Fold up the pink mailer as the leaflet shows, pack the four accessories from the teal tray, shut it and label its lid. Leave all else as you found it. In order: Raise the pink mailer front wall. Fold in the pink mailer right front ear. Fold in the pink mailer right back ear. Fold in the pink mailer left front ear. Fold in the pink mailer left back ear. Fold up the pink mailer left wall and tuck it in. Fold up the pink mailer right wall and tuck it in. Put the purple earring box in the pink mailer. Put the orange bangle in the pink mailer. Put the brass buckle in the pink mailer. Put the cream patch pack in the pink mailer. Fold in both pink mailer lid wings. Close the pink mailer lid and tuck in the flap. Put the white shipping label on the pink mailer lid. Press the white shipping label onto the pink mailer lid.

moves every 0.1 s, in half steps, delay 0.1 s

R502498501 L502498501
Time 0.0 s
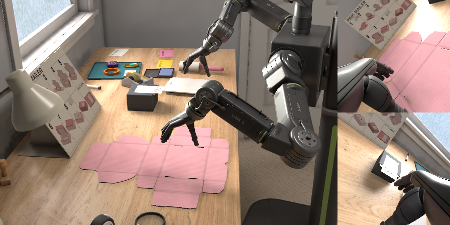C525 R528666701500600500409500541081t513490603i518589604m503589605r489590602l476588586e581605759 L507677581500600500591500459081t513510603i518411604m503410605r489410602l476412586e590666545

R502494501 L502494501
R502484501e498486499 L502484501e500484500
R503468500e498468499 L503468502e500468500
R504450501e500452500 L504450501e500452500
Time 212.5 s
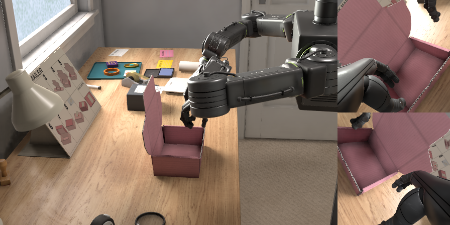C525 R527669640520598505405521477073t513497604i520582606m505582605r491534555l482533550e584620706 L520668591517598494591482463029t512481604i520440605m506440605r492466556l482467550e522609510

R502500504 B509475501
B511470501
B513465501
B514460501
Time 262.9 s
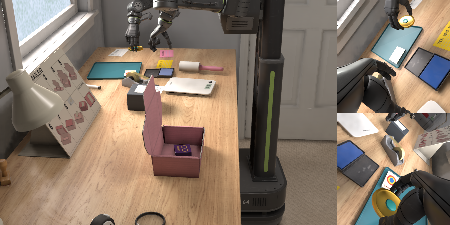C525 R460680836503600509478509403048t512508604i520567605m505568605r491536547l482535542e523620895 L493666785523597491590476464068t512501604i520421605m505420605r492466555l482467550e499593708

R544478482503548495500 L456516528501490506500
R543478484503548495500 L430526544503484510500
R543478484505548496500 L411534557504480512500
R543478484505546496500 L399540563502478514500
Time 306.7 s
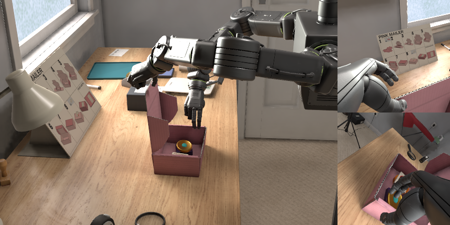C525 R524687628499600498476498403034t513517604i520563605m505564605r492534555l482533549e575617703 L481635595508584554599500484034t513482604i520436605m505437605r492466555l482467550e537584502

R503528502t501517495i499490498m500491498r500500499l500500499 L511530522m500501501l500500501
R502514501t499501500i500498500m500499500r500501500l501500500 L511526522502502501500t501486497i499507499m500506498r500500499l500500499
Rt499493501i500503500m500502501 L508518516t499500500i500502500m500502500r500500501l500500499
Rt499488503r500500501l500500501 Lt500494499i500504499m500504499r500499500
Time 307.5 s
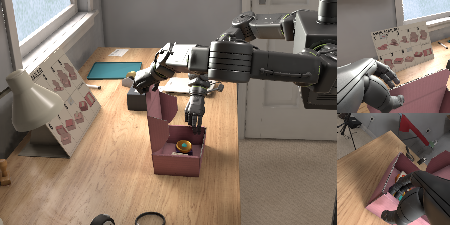C525 R524692628498600491476491403029t513518605i520560605m505560605r492534555l482533550e577621703 L483641600509584554599500483022t513477604i520443605m505443605r492466555l482467550e534587505

hold
Rt500503500i500499500m500498500 Lt500497500i500503500m500503500
Rt500505500i500497500m500495500 Lt500495500i500506500m500505500
Rt500505500 Lt500495500i500506500m500505500
Rt500504500i500497500m500495500 Lt500496500i500506500m500505500
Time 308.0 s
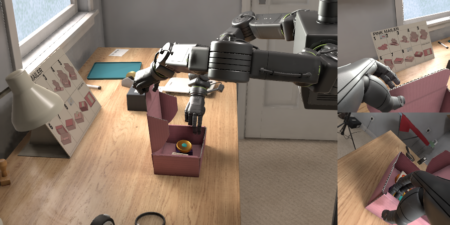C525 R524692628498600491476491403026t513521604i520559605m505558605r492534555l482533550e577621703 L483641600509584553599500483019t513477604i520445606m505445605r492466555l482467550e534587505

Rt500504500i500497500m500495500 Lt500496500i500506500m500506500
Rt500504500i500497500m500495500 Lt500496500i500506500m500506500
Rt500504500i500497500m500495500 Lt500496500i500507500m500506500
Rt500504500i500497500m500495500 Lt500496500i500506499m500506499
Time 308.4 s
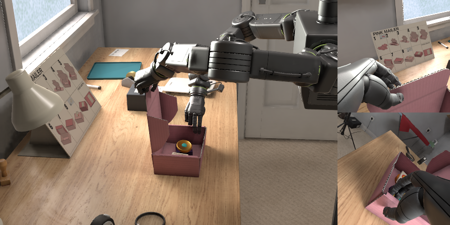C525 R524692628498600491476491403015t513526604i520555605m505552605r492534555l482533550e577621703 L483641600509584553599500483007t513472604i520452606m506452606r492466555l482467550e534587505

Rt500504500i500497500m500495500 Lt500496500i500502499m500505500
Rt500504500i500497501m500500499
Rt500499500i500497501 Lt500493497i498506498m499503498r500499500
Ri500495500m500501499 Lt501486495i497510497m499506496r500499498l501499498
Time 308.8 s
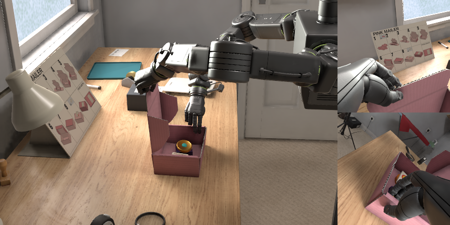C525 R524692628498600491476491403010t513529605i520552605m505549606r492534555l482533550e577621703 L483641600509584554599500483001t513469605i521455606m506456606r492467555l482467550e534587505

Ri500493500 Lt502481492i497512496m499509494
Ri500494500 Lt502482492r500500498l501500498
Rt500506498i500497498m500498499 Lt502481492i497511495r500500498l500500498
Rt501514496i499494497m500495498r500500498l500500498 Lt501484494i496510496m499507497r500500498
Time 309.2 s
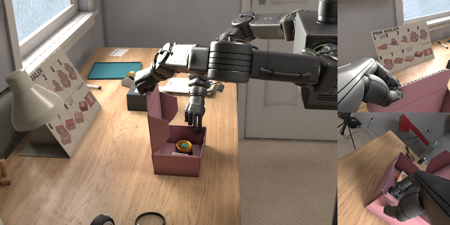C525 R524692628498600491476491403009t513527605i520548607m505550605r492534555l482533550e577621703 L483641600509584554599500483000t513468604i521457606m506457605r492466553l483466548e534587505

Rt502520492i498491495m499492496l501500498 Lt501486494i497509496m499506497r499500498l500500498
Rr500500497l501500498 Lt501484493i497509496m499507496r499500498
Rt502518493i497490495m499492496l501500498 Lt501482493i497510496m499508496r500500498l500500498
Rr500500498 L507500497501500508500t501483494m499506497r500499498
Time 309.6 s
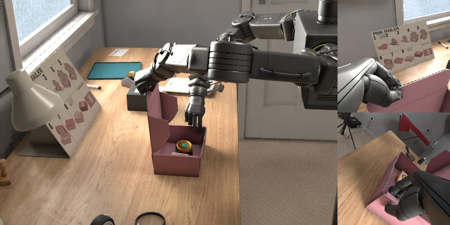C525 R524693629498600491476491403005t513531604i521547605m505549604r492534553l482533548e577621703 L483641600509584554599500483000t513468604i521458606m506458605r491466550l482467545e534587505

Ri498490496r500500498l500500498 L515502496504500522500t501486495i497508497m498505497r500499498l500499498
Rr500500498l500500498 L522502496506500536500m498506497
L528504495508502545500t501484493i496510496m498507496r500499499
Rr500500498l500500498 L528504495510502549500t501482492i496511495l500499499
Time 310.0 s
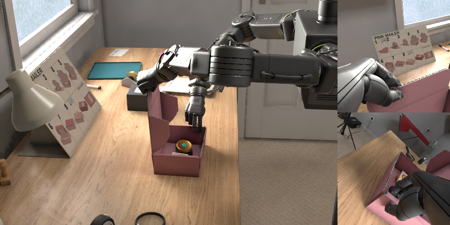C525 R524693629498600491476491403005t513531604i520548605m505549604r492533551l482533546e577621703 L484641599501584555598510483000t514468604i522457606m506457605r492465548l482466543e534590503

L528504495509500550500t500481492i495512495m499508496r500499499e506570470
L528506495509500550500t500482493e507574476
Rr500501499l500501499e498500499 L527506497509500550500t499483493i494514494e508572479
L531510495510500549500e511578481
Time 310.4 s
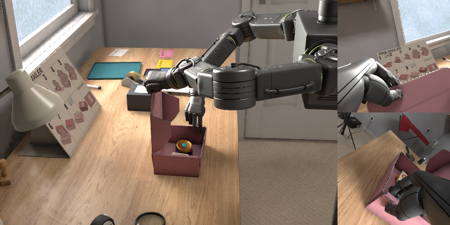C525 R524693629498600491476491403005t513531604i521547605m505549604r492533549l482533544e577621703 L488641599478578558591537484000t515466604i520455606m505457605r492464547l482465542e536601497

L536518494510500549500e512574484
L543524491512500550500
Rm500491496r499501499l500501499 L547530492512500550500
L546536491510500549500
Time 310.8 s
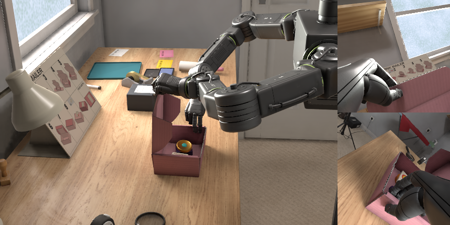C525 R524693629497600491476491403005t513531604i521548605m505549604r492534548l482534543e576621703 L493642598458566562577562486000t515466604i514455606m505457605r492464547l481465542e538612494

L542542493510500549500
L536548494511500547500e515572506
L531552495510502549500
L525556496510502549500
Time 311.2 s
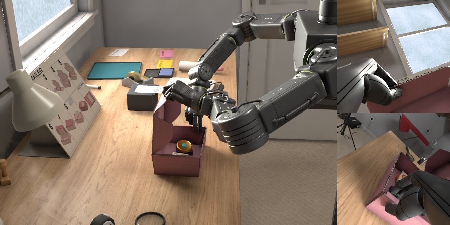C525 R524692628497600491476491403005t513531604i521548605m505549604r491535547l482535543e576621703 L499646597441549565557582490000t515465603i514455606m505456606r492464547l481465542e541625493

L521558498510502549500t501484493i503513495m499511494
L516562499509500546500e515572528
L508564499509500546500e519576533
L503548500507500539500t503481492i498510496e522566525
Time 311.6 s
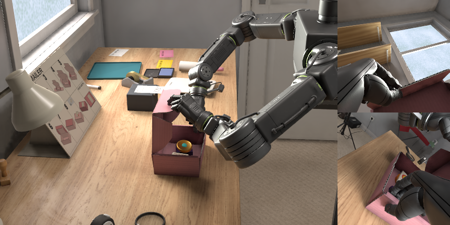C525 R524693628498600491476491403005t513531604i521548605m505549604r491535547l482535543e576621703 L502653596432530567535594494000t513467604i518457606m503455606r492464547l481465542e543635496

L500518500504502525500e520544509
L498488499501500513500t506480492i496509496m503515493e521526495
L498468499e515508486
L500464500500500500500t505480491i496511495e508500489
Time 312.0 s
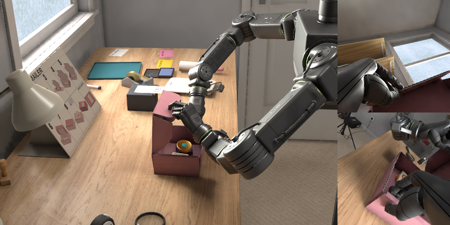C525 R524693628498600491476491403005t513531604i521547605m505549604r491535547l482535543e576621703 L502658596428512568514599498000t513468604i521458605m504454606r492464547l481465542e546644499

L501472498t505480490m497509495
hold
Lt506481491
hold
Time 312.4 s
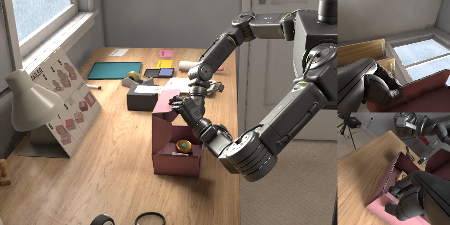C525 R524693628498600491476491403005t513531604i521547605m506549604r491535547l482535543e576621703 L502653596428512568514599498000t514467604i519457606m505456605r492464547l481465542e547644497

hold
Rt502513495i498493497m499493497r500501500
Rt501505499i499498499m500498499
Rt500499500i500501500m500501500r500499500 Lt506480491
Rt500499500i500501500m500501500r500499500
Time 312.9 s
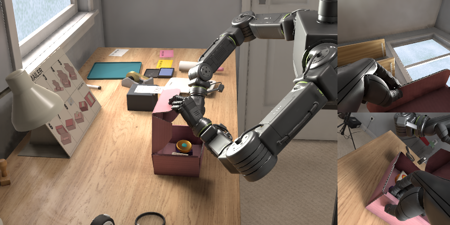C525 R524693628498600491476491403006t513530604i520548605m505549605r491536547l482535543e576621703 L502653596428512568514599498000t514467604i519457606m505456605r492464547l481465542e547643497

Rt500498500i500502500m500502500
Rt500498500i500502500m500502500
Rt500495500i500506500m500505500r500500501l500500501 Lt507480491i498513494
Rt500489500i500511500m500511500
Rt500485500i500515500m500515500r500499505l500499503 Lt507481491i496514493
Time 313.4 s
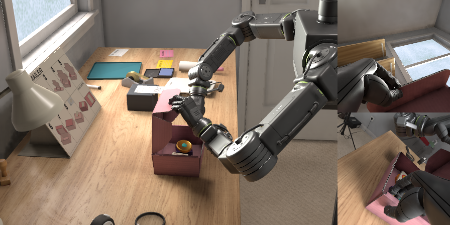C525 R524692629498600491476491403013t513527604i521552605m505553605r491535548l482535543e576621703 L502653596428512568514599498000t515467604i521457606m505456605r492464547l481465542e547643497

Rt500488500i500512500r500499504l501497504 L502500501i492515493m500508496
Rl501499505 Lt504482493i495513495m500506497
Rt500497500r500500502 Lt505481491i498512495m500507496
Ri499501500l500500502 Lt505480491i495514494
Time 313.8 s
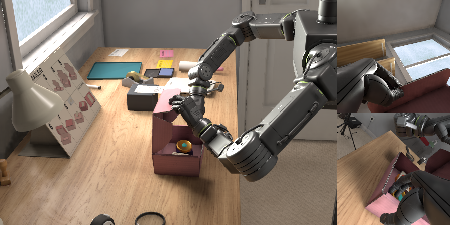C525 R524692628498600491476491403042t512513604i521567605m505567605r492534552l482533547e576621703 L502653596428512568514599498000t517467604i521457606m506457605r492464547l481465542e547643497

Rr500500502 Li494514494m499507497
Rr500500502l500500501 Lt504480491m498506497
hold
Rr500500501
hold
R501494498503500500500
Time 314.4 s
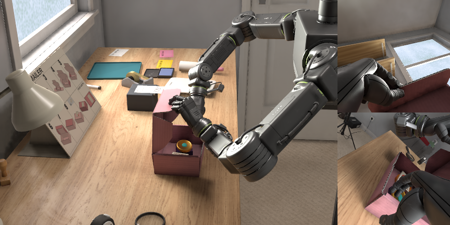C525 R524692628498600491476491403044t512511604i520568605m505568605r492534555l482533550e576621703 L502653596428512568514599498000t517468604i521458606m505457605r492464547l481465542e547643497

R501474498511502498500
R501450498522506493500
R502428504526514491500
R503420510525522488500
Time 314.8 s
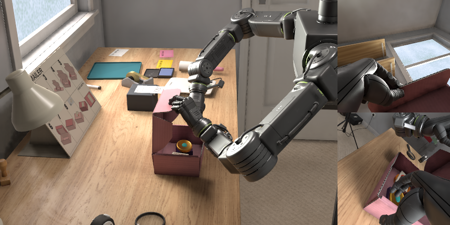C525 R524688628500600498474498403044t512511604i520568605m505568605r492534555l482533550e575618703 L502653596428512568514599498000t517468604i521458606m505457605r492464547l481465542e547643497

R503418520518532488500
R506422526512540486500
R505424531506544487500
R504426532505546489500e527456517
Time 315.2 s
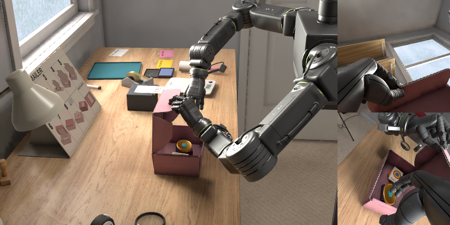C525 R525674632507599508457510410044t512511604i520568605m505568605r492534555l482533550e576609704 L502653596428511568514599498000t517468604i521458606m505457605r492464547l481465542e547644497

R498428530504548488500
R494432525504548488500
R487438518501548488500
R480444511498546489500
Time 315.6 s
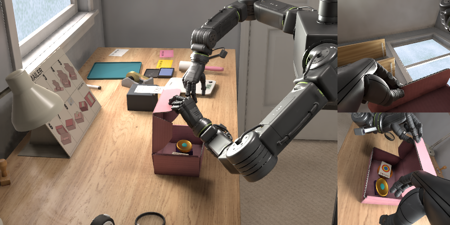C525 R525664637515599507437515423044t512511604i520568605m505568605r492534555l482533550e580602707 L502653596428512568514599498000t517468604i521458606m505457605r492464547l481465542e547644497

R472448505495548489500
R467452499494548488500
R462456495494548488500
R458458490492546490500
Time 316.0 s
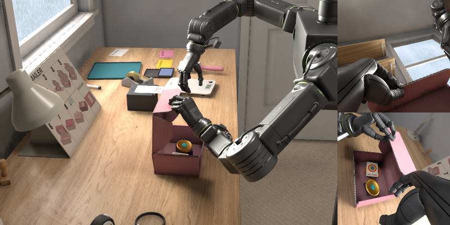C525 R520654638524597498418519446044t512511604i520568605m505568605r492534555l482533550e580598706 L502653596428512568514599498000t517468604i521458606m505457605r492464547l481465542e547644497

R454460489494546491500e470474476
R455460488494546491500e468470473
R456462486492548490500
R457466484492548490500
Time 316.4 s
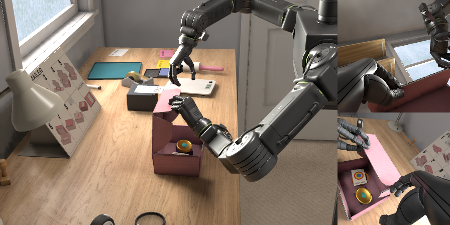C525 R512648636528595488408523468044t512511604i520568605m505568605r492534555l482533550e575594703 L502653596428512568514599498000t517468604i521458606m505457605r492464547l481465542e547643497

R457472477493546493500
R456480469492542494500
R449498447491542499500
R441514427489542502500
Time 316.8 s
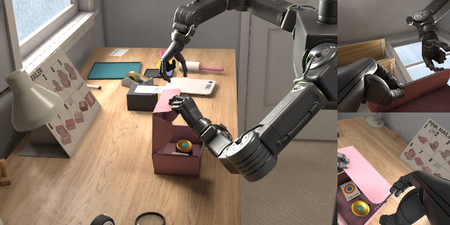C525 R505643631528593476404527492044t512511604i520568605m505568605r492534555l482533550e570591698 L502653596428512568514599498000t517468604i521458606m505457605r492464547l481465542e547644497

R441526414489540505500
R445530415488536506500e439502430
R462530436490528503500e455506446
R480532459494518498500
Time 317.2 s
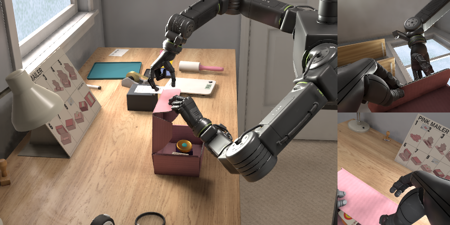C525 R494647618520592465404526512044t512511604i520568605m505568605r492534555l482533550e560591688 L502653596428512568514599498000t517468604i521458606m505457605r492464547l481465542e547644497

R497534480497510493500
R503532492497504490500
R504522498
hold
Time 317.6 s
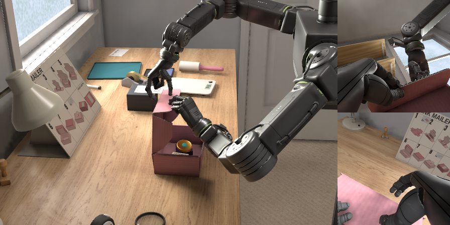C525 R493653614522590462406530517044t512511604i520568605m505568605r492534555l482533550e556593683 L502653596428512568514599498000t517468604i521458606m505457605r492464547l481465542e547643497

Lt503482492i495511495
Lt502485494i496509496m500505498
Lt502485494
Lt503482493i501508497m500506497
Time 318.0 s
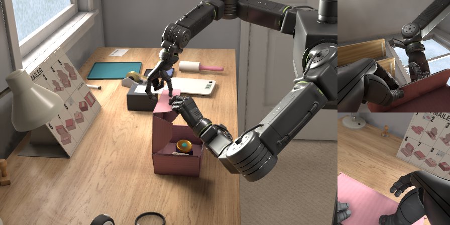C525 R493653614522589461406531517045t513511604i520568605m505568605r492534555l482533550e555594683 L502653596428512568514599498000t516468604i518457606m505457605r492464547l481465542e547643497

Lt501491497i499504499m500503499
Lt499500500i498501500m499500500
Lt500501500i497499500m500499500
Lt500501500i498498500m500498500
Lt500501500i499495501m500497500
Lt500502499i500495500
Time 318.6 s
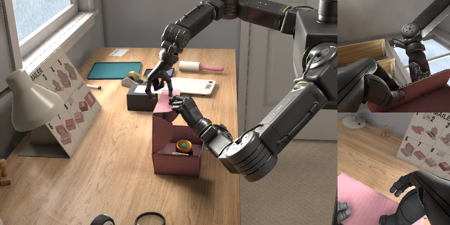C525 R493653614522589461406531517045t513511604i520568605m505568605r492534555l482533550e555594683 L502653596428512568514599498002t516470605i517457606m505456606r492464547l481465542e547643497

Rt500501500 Lt499508499i500486499m500491499r500501503l500501503
Lt497514499i501483499m500486499l500501502
Lt497513500i502484499m500485500r500502505l501502505
Rt500502500 Lt498507501i503490500r500501504l500501502
